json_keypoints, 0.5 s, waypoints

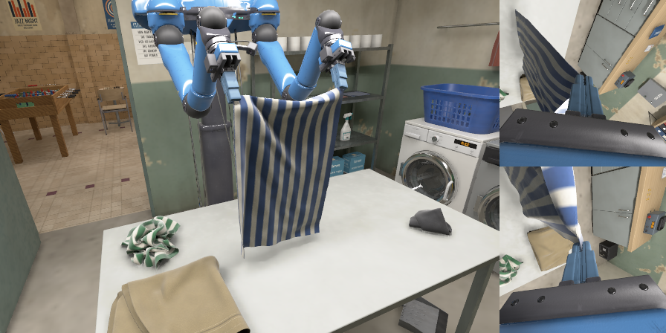R 708 -172 1355, 61 0 -79, 78 11 61, 3. L 700 161 1355, 62 -20 -76, 79 17 60, 2. Base. Camera 1393 -415 1476, -85 35 -39, 39 92 -3
{"right": {"points": [634.3, -172.5, 1449.6, 699.1, -173.3, 1348.0, 716.9, -170.8, 1361.9]}, "left": {"points": [625.9, 184.6, 1446.7, 708.7, 162.9, 1362.0, 691.6, 159.3, 1349.0]}, "base": [0.0, 0.0, 0.000]}

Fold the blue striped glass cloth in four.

{"right": {"points": [634.2, -172.4, 1449.5, 699.4, -173.1, 1348.2, 716.7, -170.7, 1361.7]}, "left": {"points": [625.7, 184.5, 1446.5, 707.9, 162.6, 1361.3, 692.2, 159.3, 1349.4]}, "base": [0.1, 0.1, 0.000]}
